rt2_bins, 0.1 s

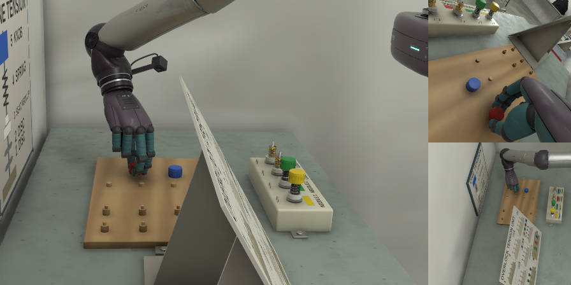R 600 -34 22, 1 0 -100, -50 87 -1, 17, tips 15 29 125, 23 61 126, 6 61 125, -9 40 61, -21 39 55. Base. Camera 511 1062 423, -4 -95 -30, -100 3 5

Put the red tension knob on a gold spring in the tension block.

0 125 128 137 128 128 133 248 128 128 128 128 128 128 128 128 128 128 128 128 128 129 128 128 128 128
